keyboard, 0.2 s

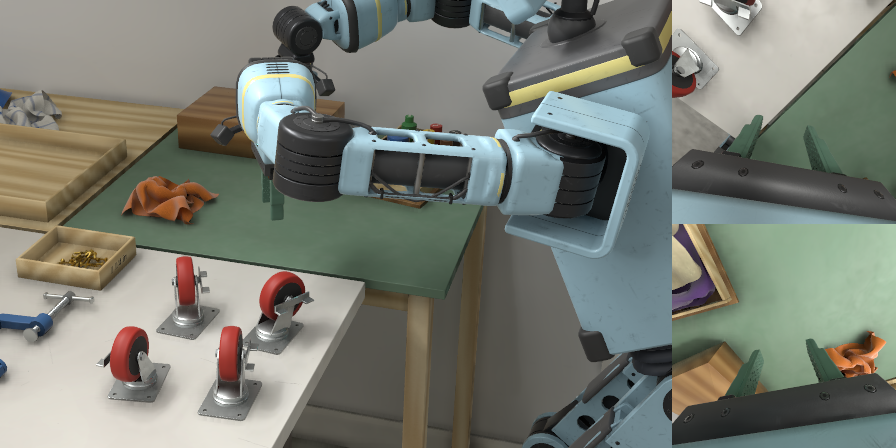R -90 768 1925, -13 99 7, -50 0 -87, 60. L -96 765 1628, -1 100 0, -25 -1 97, 58. Base. Camera 1748, 0 44 90, 100 -1 0

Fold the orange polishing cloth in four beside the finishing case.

R> a41 f4 s13 i3 j5 x4
